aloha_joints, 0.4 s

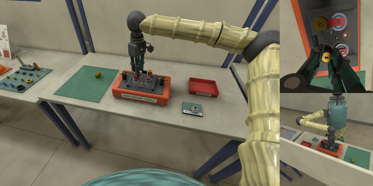R joints 105 36 87 102 103 94 -157, 726 -75 148, 0 0 -100, -68 73 0, 21. Torso joints 500. Base. Head -7 44. Camera 132 -11 532, 71 -9 -70, -13 -99 0
[1.833, 0.626, 1.524, 1.775, 1.800, 1.633, -2.741, 0.18, 0.500, 0.000, 0.000, 0.000, -0.129, 0.770]

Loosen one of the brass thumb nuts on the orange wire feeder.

[1.834, 0.627, 1.521, 1.775, 1.800, 1.630, -2.651, 0.10, 0.501, 0.000, 0.000, 0.000, -0.129, 0.770]
